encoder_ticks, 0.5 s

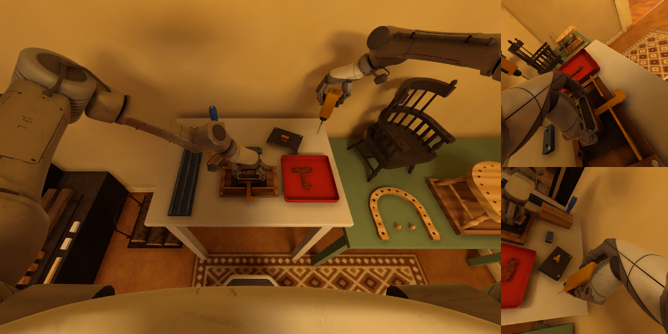R joints 81 63 -87 81 123 -45 -44, 739 -291 223, 4 -2 -100, 43 90 0, 36, tips 14 23 134, 24 75 135, 7 75 136, -11 75 131. L joints 81 39 -120 93 -28 10 99, 526 4 50, 2 -2 -100, 0 100 -2, 84, tips 10 0 134, 26 -100 135, 7 -101 136, -11 -47 60. Torso joints 845. Base. Head 0 55. Camera 130 -1 681, 57 0 -82, 0 -100 0
2972,2762,1055,2969,3443,1541,1542,36,14,23,134,24,75,135,7,75,136,-11,75,131,2974,2488,683,3105,1726,2166,3171,84,10,0,134,26,-100,135,7,-101,136,-11,-47,60,845,0,0,2048,2048,2673

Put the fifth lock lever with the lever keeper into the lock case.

2974,2763,1055,2970,3442,1541,1543,21,21,62,120,22,52,128,6,63,131,-10,70,130,2964,2484,682,3098,1727,2158,3170,69,10,-9,135,25,-95,136,7,-97,135,-11,-46,61,845,0,0,2048,2048,2673
